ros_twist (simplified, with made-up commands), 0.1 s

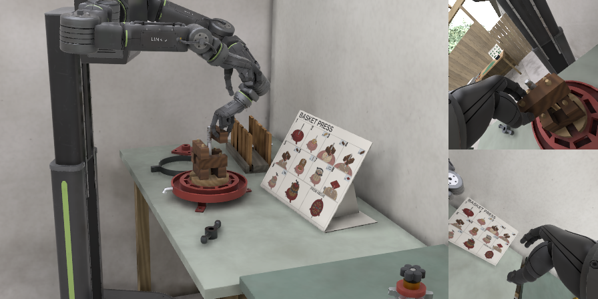R 492 -330 450, 20 19 -96, 89 38 26, 59, tips 12 4 105, 20 75 105, 6 75 106, -9 34 55, -18 33 50. L 399 -18 225, -11 -6 -99, 87 48 -13, 22, tips 12 -21 104, 20 -56 105, 5 -56 106, -8 -36 47, -18 -35 43. Base. Camera 625 -2110 847, -10 95 -31, 99 11 1

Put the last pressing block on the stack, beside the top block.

right_twist: {linear: {x: 0.000, y: 0.000, z: 0.000}, angular: {x: 0.00, y: 0.00, z: 0.00}}
right_gripper: {position: 0.059}
right_thumb: {thumb_x: 0.000, thumb_y: 0.000, thumb_z: 0.000}
right_index: {index_x: 0.000, index_y: 0.000, index_z: 0.000}
right_middle: {middle_x: 0.000, middle_y: 0.000, middle_z: 0.000}
right_ring: {ring_x: 0.000, ring_y: 0.000, ring_z: 0.000}
right_little: {little_x: 0.000, little_y: 0.000, little_z: 0.000}
left_twist: {linear: {x: -0.002, y: 0.001, z: -0.053}, angular: {x: 0.00, y: -0.03, z: -0.09}}
left_gripper: {position: 0.008}
left_thumb: {thumb_x: 0.000, thumb_y: 0.000, thumb_z: 0.000}
left_index: {index_x: 0.000, index_y: 0.000, index_z: 0.000}
left_middle: {middle_x: 0.000, middle_y: 0.000, middle_z: 0.000}
left_ring: {ring_x: 0.000, ring_y: 0.000, ring_z: 0.000}
left_little: {little_x: 0.000, little_y: 0.000, little_z: 0.000}
cmd_vel: {linear: {x: 0.000, y: 0.000}, angular: {z: 0.00}}
